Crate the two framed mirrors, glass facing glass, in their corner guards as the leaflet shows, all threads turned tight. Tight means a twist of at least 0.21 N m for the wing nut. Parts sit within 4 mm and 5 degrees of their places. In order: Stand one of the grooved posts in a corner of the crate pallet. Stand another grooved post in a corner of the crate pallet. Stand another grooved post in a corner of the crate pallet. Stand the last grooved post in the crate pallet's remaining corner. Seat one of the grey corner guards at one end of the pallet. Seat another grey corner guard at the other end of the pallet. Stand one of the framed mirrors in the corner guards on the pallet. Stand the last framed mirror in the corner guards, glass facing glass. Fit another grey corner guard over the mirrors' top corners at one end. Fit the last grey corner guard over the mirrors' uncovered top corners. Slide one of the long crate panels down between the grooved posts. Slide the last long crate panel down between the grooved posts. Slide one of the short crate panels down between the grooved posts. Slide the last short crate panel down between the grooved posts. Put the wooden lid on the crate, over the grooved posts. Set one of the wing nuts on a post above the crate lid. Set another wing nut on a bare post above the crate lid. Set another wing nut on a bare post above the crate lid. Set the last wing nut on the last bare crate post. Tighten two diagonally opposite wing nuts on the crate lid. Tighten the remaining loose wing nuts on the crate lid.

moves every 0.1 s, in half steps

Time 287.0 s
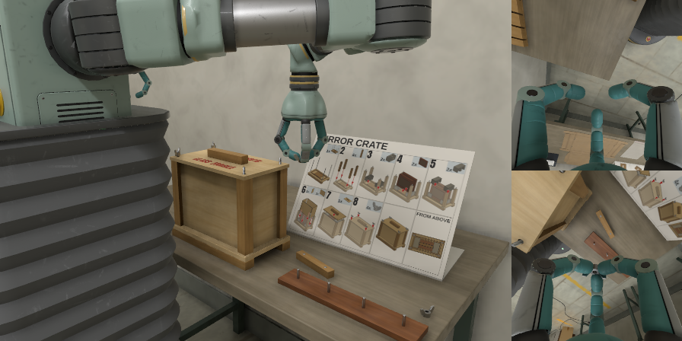C516 R524553459500600500590500456009t500486632i510505631m489507632e545487391 L402528570500600500509500400037t500527633i523487632m477487632e335476550

R402498521500396500500
R402498521499396502500
R403498519499396502500
R407498518499398502500
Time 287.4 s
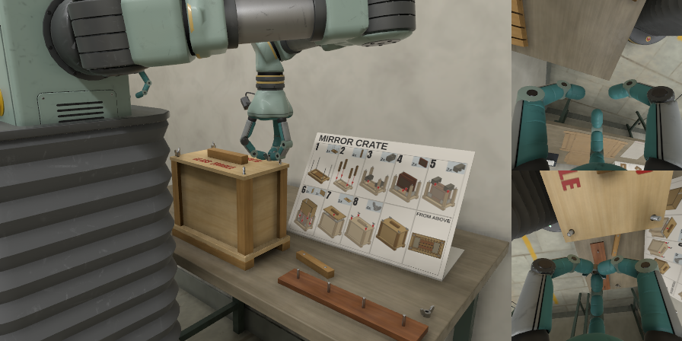C516 R507553464500600500598500519009t500486632i510505631m489507632e544484403 L402528570500600500509500400037t500527633i523487632m477487632e335476550

R412498518500404500500
R429504514502424501500
R455518506502452501500
R480524501499478502500
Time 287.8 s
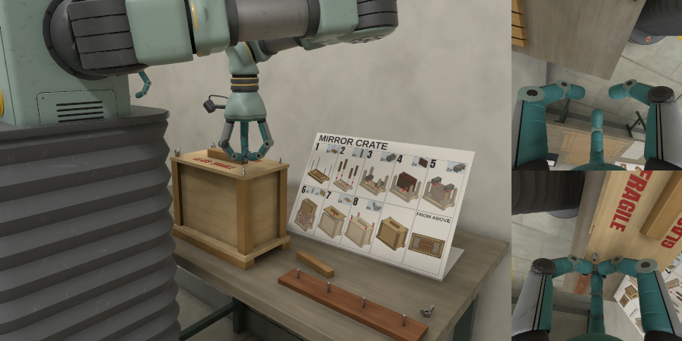C516 R495555466500600500581500558009t500486632i510505631m489507632e542482415 L402528570500600500509500400037t500527633i523487632m477487632e335476550

hold
hold
R500498496502500501500
hold
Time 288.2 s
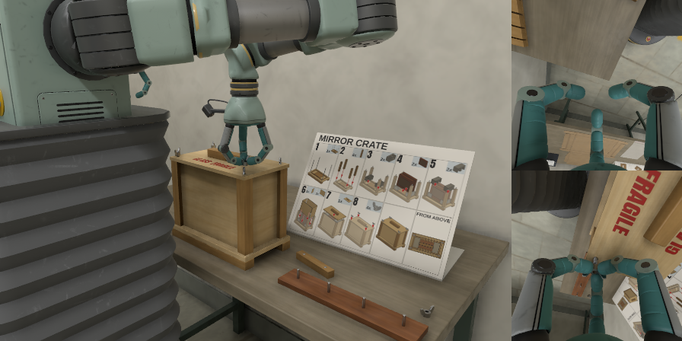C516 R495556466500600500580500560009t500486632i510505631m489507632e542484416 L402528570500600500509500400037t500527633i523487632m477487632e335476550

hold
Rt500503497i500500501
hold
hold
